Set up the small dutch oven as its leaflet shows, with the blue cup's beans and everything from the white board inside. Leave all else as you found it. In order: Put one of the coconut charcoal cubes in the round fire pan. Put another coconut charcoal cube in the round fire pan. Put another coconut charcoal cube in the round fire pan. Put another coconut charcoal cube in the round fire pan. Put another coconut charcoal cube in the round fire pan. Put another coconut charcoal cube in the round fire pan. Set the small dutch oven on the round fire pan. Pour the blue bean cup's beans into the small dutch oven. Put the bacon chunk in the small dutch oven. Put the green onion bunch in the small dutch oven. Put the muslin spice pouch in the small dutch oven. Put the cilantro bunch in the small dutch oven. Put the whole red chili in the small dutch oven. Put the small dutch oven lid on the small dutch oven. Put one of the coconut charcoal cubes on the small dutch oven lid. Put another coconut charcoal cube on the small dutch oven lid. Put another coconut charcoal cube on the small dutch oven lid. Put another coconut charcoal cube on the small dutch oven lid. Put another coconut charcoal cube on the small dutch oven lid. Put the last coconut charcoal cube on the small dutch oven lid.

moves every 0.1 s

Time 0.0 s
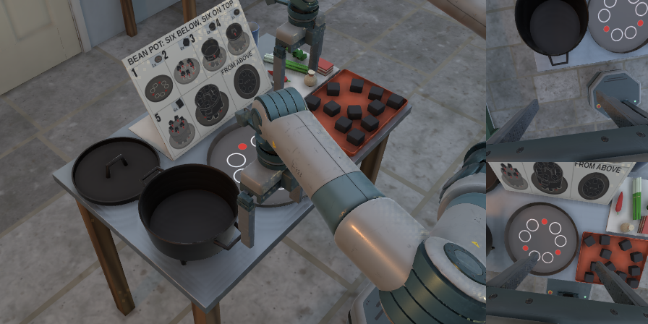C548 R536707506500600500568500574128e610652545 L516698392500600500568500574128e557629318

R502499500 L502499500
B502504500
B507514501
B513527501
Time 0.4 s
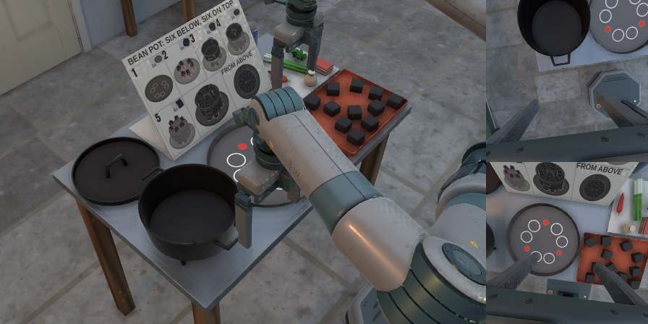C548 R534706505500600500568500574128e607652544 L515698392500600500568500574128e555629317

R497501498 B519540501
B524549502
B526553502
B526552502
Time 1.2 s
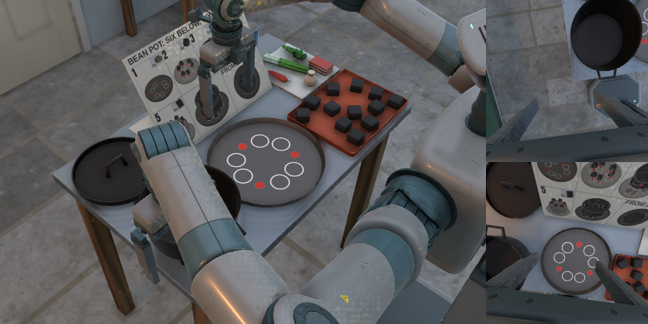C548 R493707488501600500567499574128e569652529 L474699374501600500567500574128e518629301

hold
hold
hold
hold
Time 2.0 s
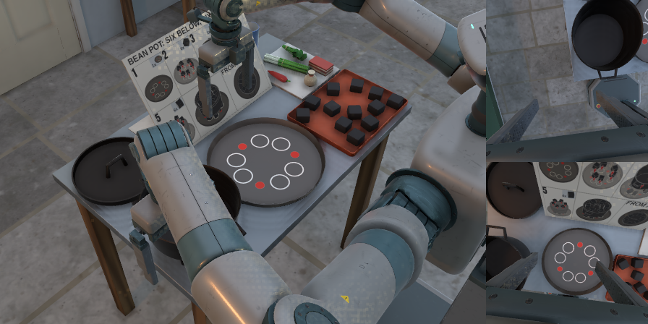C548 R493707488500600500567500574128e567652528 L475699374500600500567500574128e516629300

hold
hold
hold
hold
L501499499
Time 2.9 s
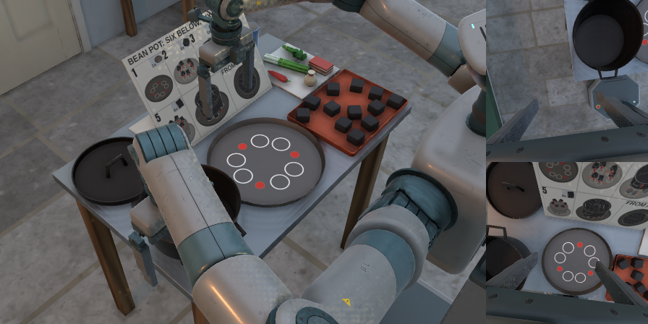C548 R493707488500600500567500574128e567652528 L474699373500600501566499575128e517631299

L497505493504496499500e497520489
L496506493504496499500e496523488
L495508492504495498500e496525488
L494510492505495498500e494530488
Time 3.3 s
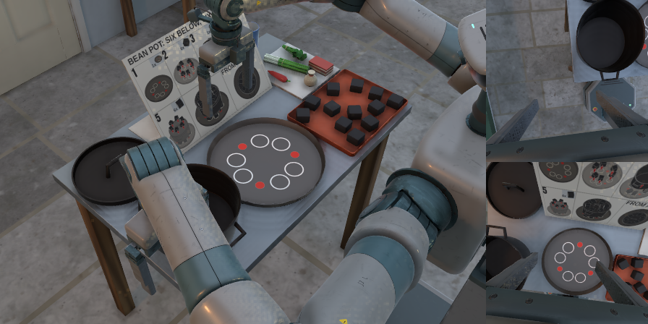C548 R493707488500600500567500574128e567652528 L473701371502600506563494578128e516637295

L494512493505495497500e493532488
L494513494506496497500e492535489
L494515496506496497500e490537491
L493516498506496497500e488539493
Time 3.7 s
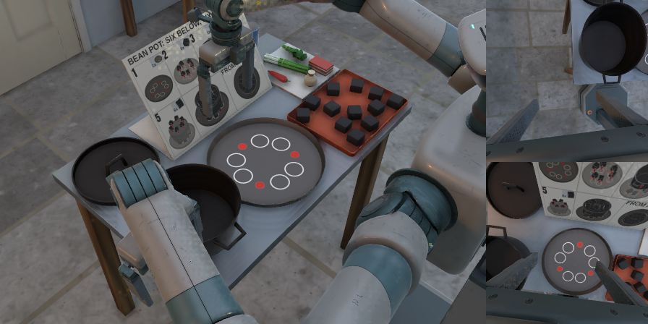C548 R493707488500600500567500574128e567653528 L470705369505599513558487580128e515648291

L492517501505497496500e484542495
L492518505505498496500e481542499
L492518508505498496500e479541503
L491518512504499496500e478540505
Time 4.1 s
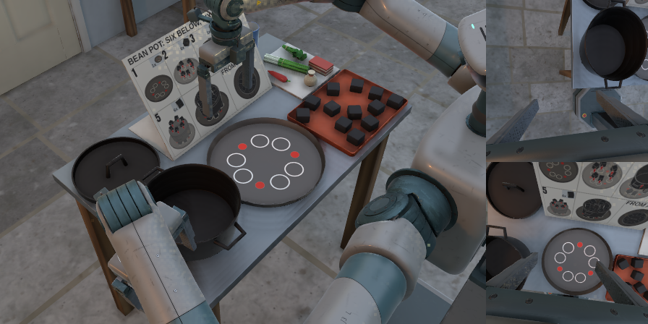C548 R493707488500600500567500574128e567652528 L467711370509598519555479581128e510660289

L491518515504500496500e476541508
L491517518503501496500e473538513
L491515521503502497500e472536516
L491513524502502498500e471531520
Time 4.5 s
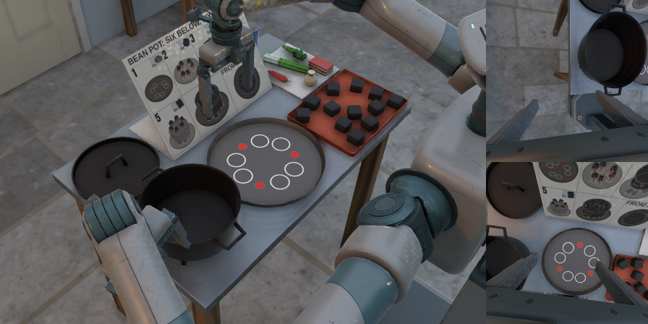C548 R493707488500600500567500574128e567652528 L464717375513596523554473580128e503672292

L491510526501503498500e469527523
L491507528500503499500e470522525
L491505529499504499500
L491502529499504500500
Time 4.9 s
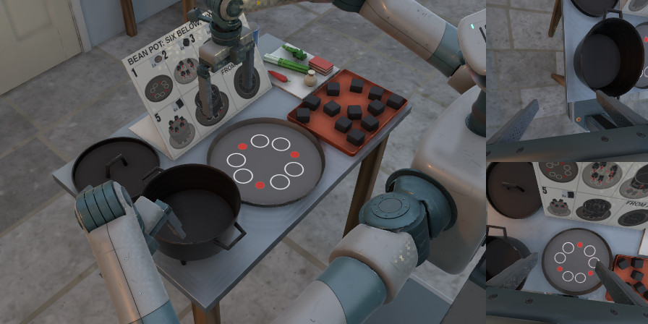C548 R493707488500600500567500574128e567652528 L461720383516596523556472578128e494680299

Re498502498 L491500529498504501500e472509529
L492498528498504502500e474505529
L492495527497504502500e476500530
Re498500498 L492493527496504503500e475496531
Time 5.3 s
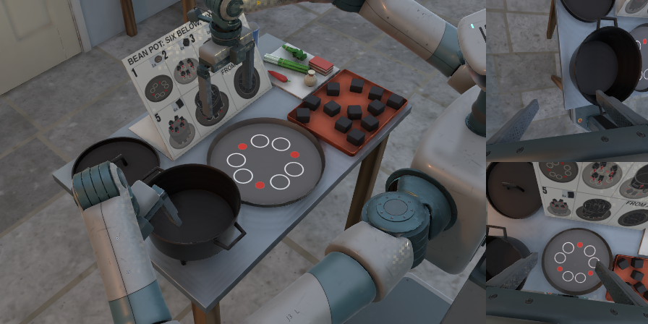C548 R493706488500600500567500574128e567653528 L457720392516597521560474576128e486682308

L492491525496504503500e479493530
L493490522496504504500e481493527
L493489519496503504500e484490525
L495489517496502504500e486491522
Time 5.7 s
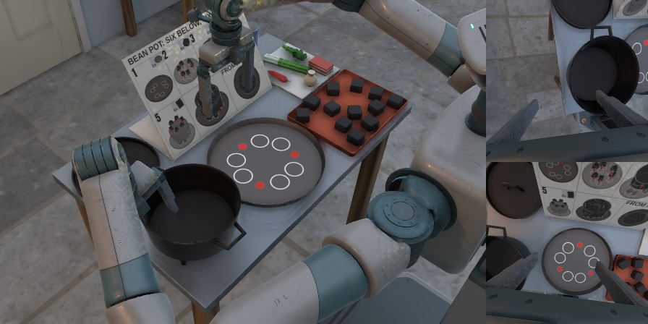C548 R493707488500600500567500574128e567652528 L455718399514598516564479574128e480680316

L495489515496502504500e488490520
L496490513497502503500e490489518
L496490510497502503500
L497491508
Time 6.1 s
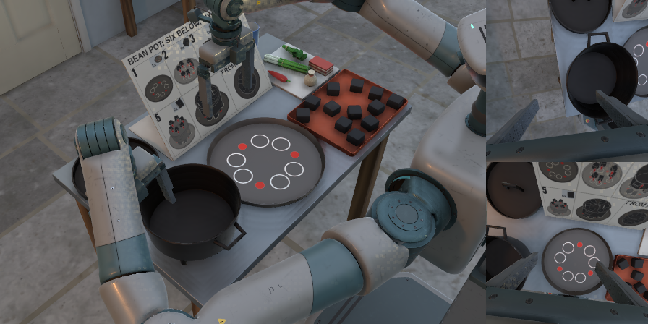C548 R493707488500600500567500574128e567652528 L453715403511599511566484573128e476677322

L498493506498501502500
L500495504
hold
L501498501
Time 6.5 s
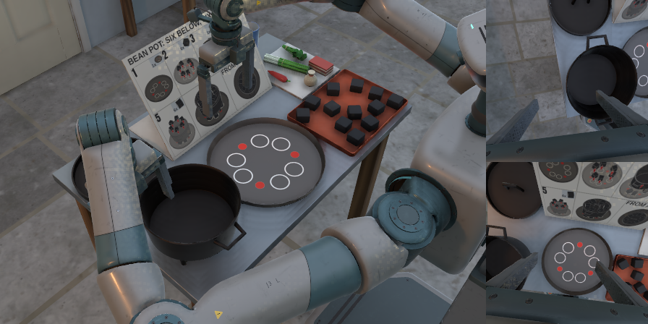C548 R493707488500600500567500574128e567652528 L452713405509599510567487573128e475676324

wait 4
L502498500
L503497500
hold
hold
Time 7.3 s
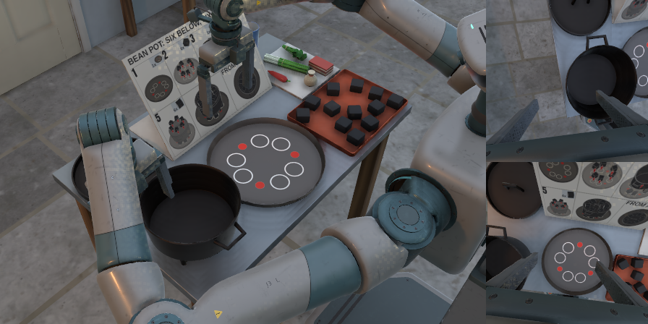C548 R493707488500600500567500574128e567652528 L452713405509599510567487573128e475675324

hold
R503500501500500500460 L502500500500500501460
R510503505500500500460 L502508501500500501460
R520508511500501500460 L503517502500500501460
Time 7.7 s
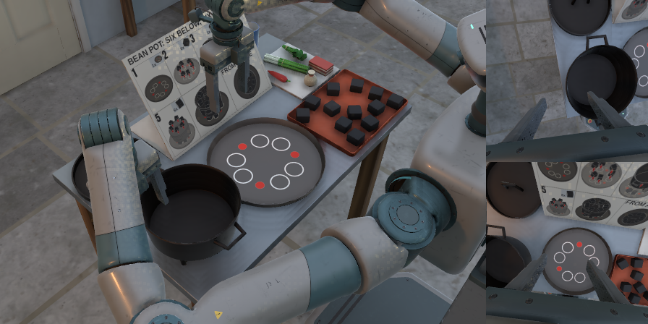C548 R494707488500600500567500574088e568653529 L452714405509599510567487573083e475676324

R532514520500502500466 L504523503500499500462
R543519526 L504523503
R550523531500502500500 L503516502
R555525533500502500500
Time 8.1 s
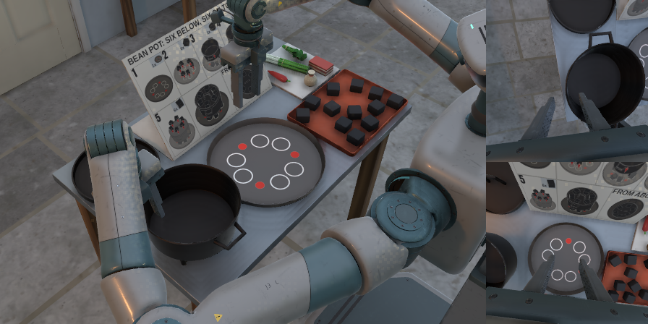C548 R507713497500600500568500573054e577656540 L453721406509599510566487574054e476678323

R556526533500503500500 L502502500500500501500
R557527534 L502500500
R557527534499503499500e550517538
R557527534
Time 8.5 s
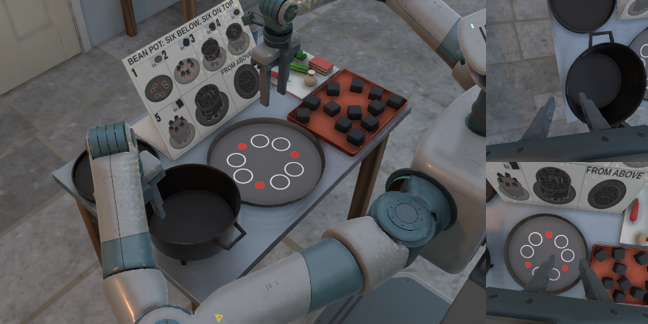C548 R524722508499600500570500571054e592661554 L453722406508599510566487574054e476678323

R557527534499503499500
R557527534
R557527534500503500500
R557527534
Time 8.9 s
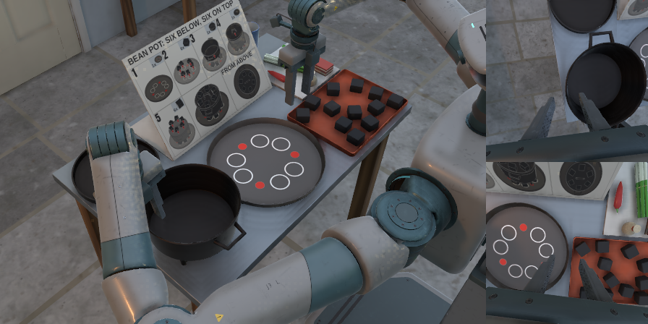C548 R541731518499600500572501569054e610667564 L453722406508599510566487574054e476678323

R557526534500503499500e562517521
R557526533500503499500
R555525532
R551524530500502500500
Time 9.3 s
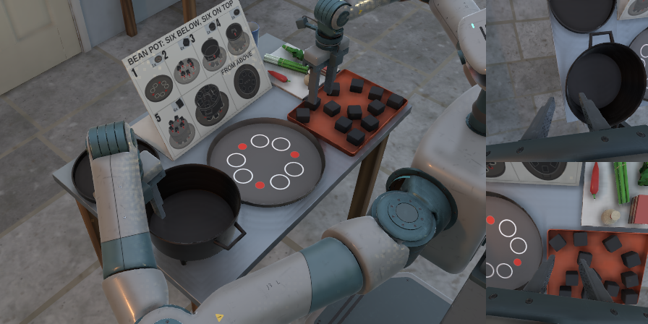C548 R558739529500600500574500567054e630673571 L453722406508599510566487574054e476678323

R543520525
R533516520
R521509512500501499500
hold
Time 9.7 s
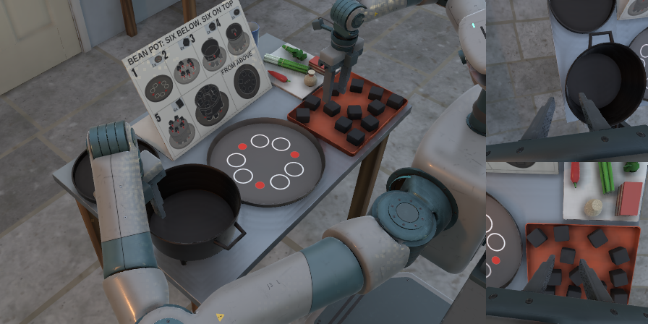C548 R568744535500600500575501566054e644677573 L453721406508599510566487574054e476678323

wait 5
R502499500
hold
hold
hold
R500508499
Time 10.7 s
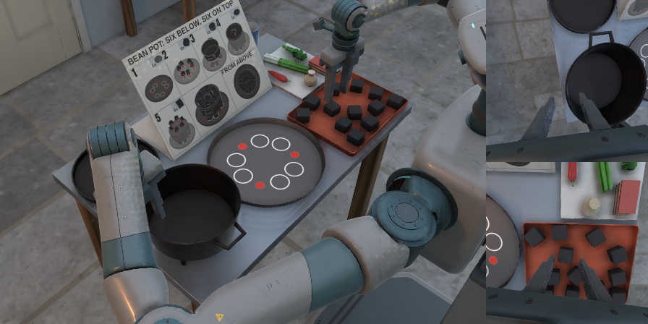C548 R569744536500600500575500566054e645677573 L453722406508599510566487574054e476678323

R499517499501501501500
R498526499e495510500
R499530500 Le499498502
R500528500
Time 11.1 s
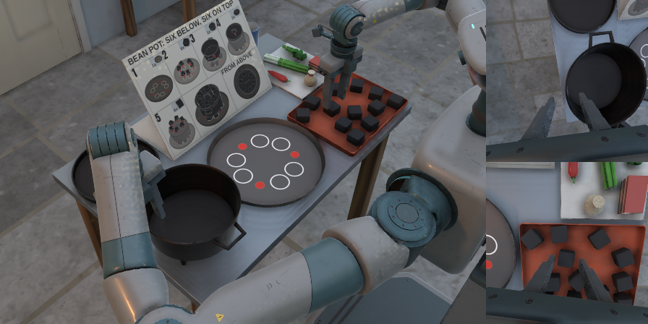C548 R568751535500600500576500565054e644680573 L453722406508599510566487574054e476678323

R501522500
R501514499
hold
hold
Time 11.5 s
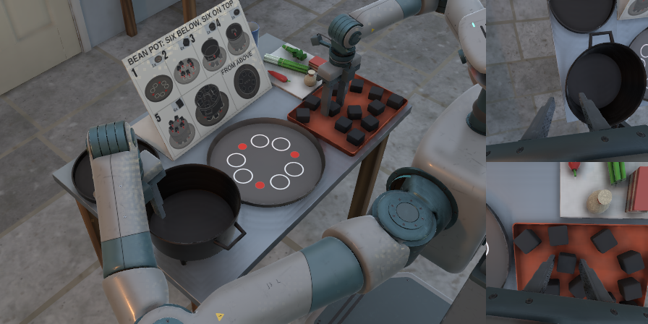C548 R568757535500600500576500565054e644682573 L453722406508599510566487574054e476678323

hold
hold
R501499500500500500460
R501499500500500500460
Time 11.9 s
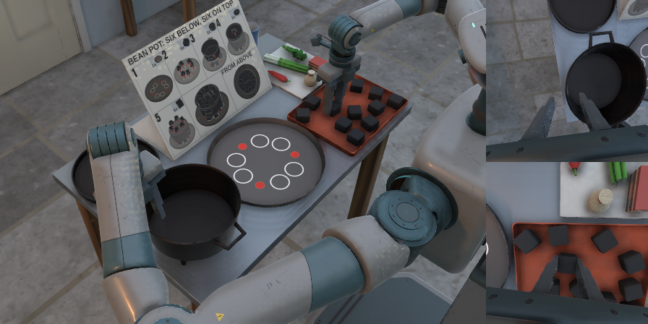C548 R568757535500600501576500565037e644682573 L453722406508599510566487574054e476678323

R501499500500500500463
hold
R501497500
R501488500
R499476498
R488465491500496500500
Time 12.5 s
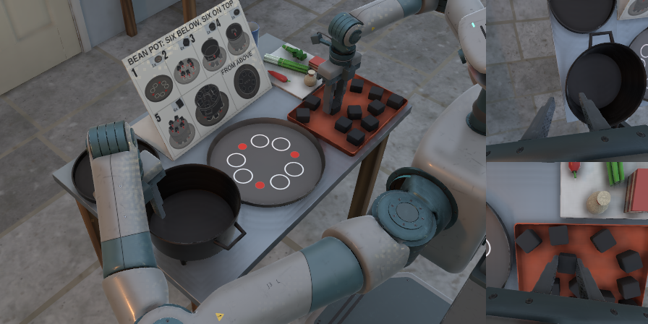C548 R568754535500600500576500565037e644681573 L453722406508599510566487574054e476678323

R474460481500491500500
R459465471500486500500
R448475464500483500500
R442485460500481500500
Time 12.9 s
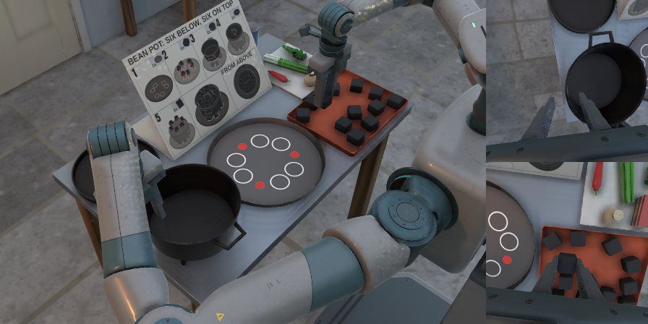C548 R557743528500600500567500574037e630676571 L453722406508599510566488574054e476678323

R440492458500480500500e425493480
R439496457500480500500
R439498456500480501500
R439499456500480501500
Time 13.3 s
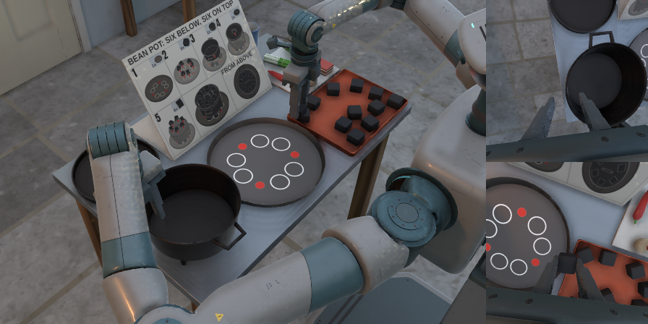C548 R540742516501600500552499585037e607674564 L453722406508599509566487574054e476678323

R439499457499480501500
R439500457499480501500
R439502457500480501500
R439506457500480501500
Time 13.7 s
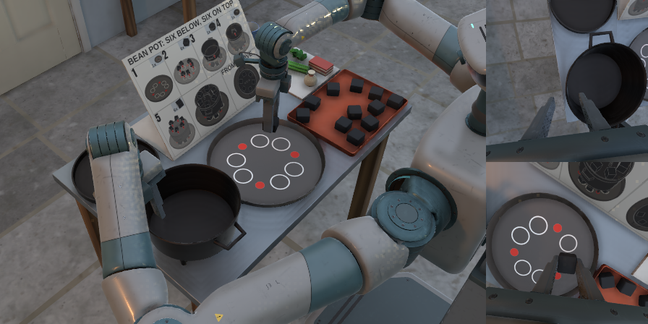C548 R518742501501600500530500595037e586675552 L453722406508599509566487574054e476678323

R441512459500480501500
R449524464500483501500
R460535472500487501500
R475538483500492502500
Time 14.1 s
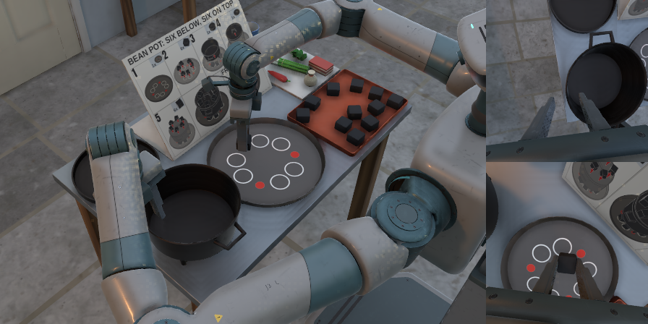C548 R501748489502600500511500599037e570679538 L453722406508599510566487574054e476678323

R488534492
R496523498
R500512500500499501500
hold
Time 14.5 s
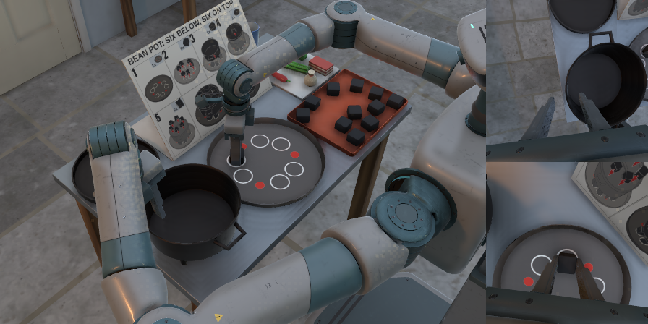C548 R498757487500600500507500600037e568685536 L453722406508599510566487574054e476678323

hold
hold
hold
R501500500500500500517
hold
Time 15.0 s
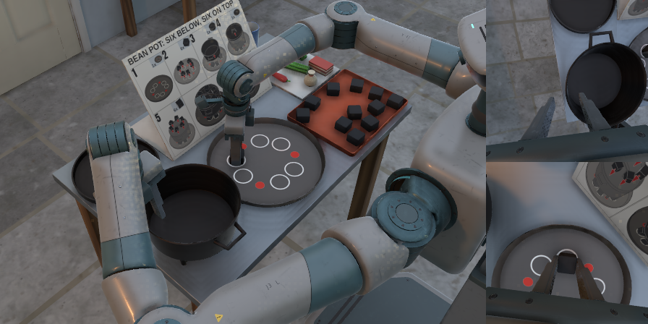C548 R498757487500600500507500600049e567685536 L453722406508599510566487574054e476678323

hold
hold
R502493500
R502483500
